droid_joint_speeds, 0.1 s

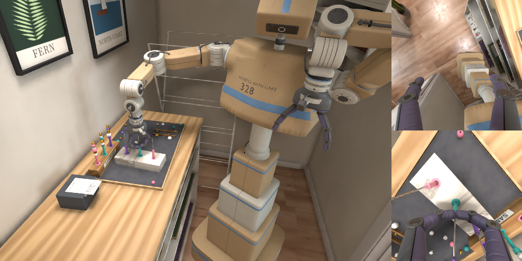R joints 81 47 -96 73 -76 -2 135, 424 -414 99, 0 0 -100, 95 -32 0, 0, tips 0 -9 130, 0 4 130. L joints 145 29 -112 108 -84 46 -108, 333 237 426, 0 0 -100, 0 -100 0, 126, tips 0 75 146, 0 -74 147. Torso joints 641. Base. Camera 978 363 806, -66 -52 -54, -64 77 4

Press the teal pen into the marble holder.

[-0.11, -0.03, -0.02, -0.11, 0.12, -0.01, -0.08, 1.00, 0.000, 0.000, 0.000, 0.000, 0.000, 0.000, 0.00, -0.01, -0.01, -0.02, 0.00, 0.00, -0.01, 0.00, 0.000, 0.000, 0.000, 0.000, 0.000, 0.000, 0.000, 0.000, 0.000, 0.00]
